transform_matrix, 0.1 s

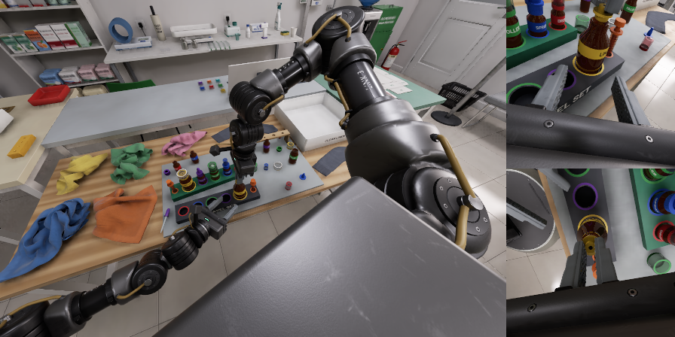R 429 -211 139, 5 17 -99, 96 -28 0, 12. L 398 -136 76, 37 -87 -31, -92 -39 0, 57. Base. Head -36 51. Camera 112 -45 636, 51 -37 -78, -59 -81 0
right matrix: 0.276 0.960 0.045 0.429 0.946 -0.279 0.166 -0.211 0.172 -0.003 -0.985 0.139; gripper: 0.012
left matrix: 0.124 -0.920 0.371 0.398 -0.288 -0.391 -0.874 -0.136 0.950 0.001 -0.313 0.076; gripper: 0.057
base: 0.000 0.000 0.000
head: -0.627 0.890

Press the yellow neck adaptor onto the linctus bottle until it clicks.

right matrix: 0.278 0.960 0.044 0.429 0.945 -0.281 0.165 -0.211 0.170 -0.004 -0.985 0.133; gripper: 0.000
left matrix: 0.123 -0.920 0.371 0.398 -0.288 -0.391 -0.874 -0.136 0.950 0.001 -0.313 0.076
